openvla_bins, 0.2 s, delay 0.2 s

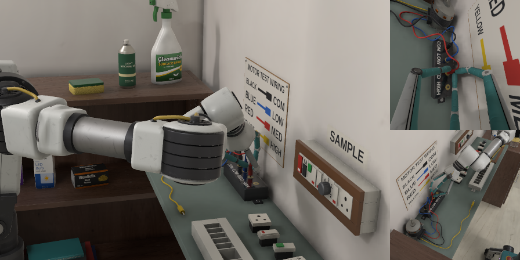R 154 91 1560, 31 48 82, 95 -12 -29, 10, tips 0 -18 198, 6 4 195, -8 4 199. Camera 673, 2 -94 -33

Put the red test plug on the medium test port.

128 128 128 122 126 127 12 128 128 128 128 128 128 128 128 128
